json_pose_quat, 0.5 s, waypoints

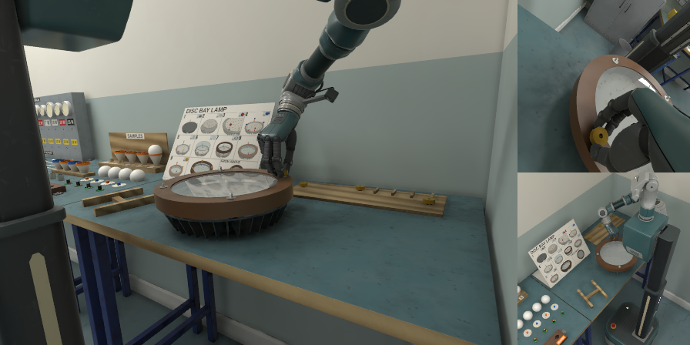R 375 -200 102, 0 0 -100, -99 13 0, 17, tips 15 31 124, 24 64 125, 6 62 125, -9 41 57, -21 40 52. Base. Camera -248 -545 249, 82 54 -21, 54 -84 -5
{"arm": {"position": [0.375, -0.200, 0.102], "rotation": [0.002, -0.659, 0.752, -0.001], "gripper": 0.017, "thumb": [0.015, 0.031, 0.124], "index": [0.024, 0.064, 0.125], "middle": [0.006, 0.062, 0.125], "ring": [-0.009, 0.041, 0.057], "little": [-0.021, 0.040, 0.052]}, "base": [0.000, 0.000, 0.000]}

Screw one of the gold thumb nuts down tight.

{"arm": {"position": [0.373, -0.201, 0.101], "rotation": [0.004, -0.166, 0.986, -0.001], "gripper": 0.003, "thumb": [0.017, 0.041, 0.121], "index": [0.023, 0.057, 0.124], "middle": [0.006, 0.058, 0.124], "ring": [-0.010, 0.041, 0.057], "little": [-0.021, 0.042, 0.051]}}
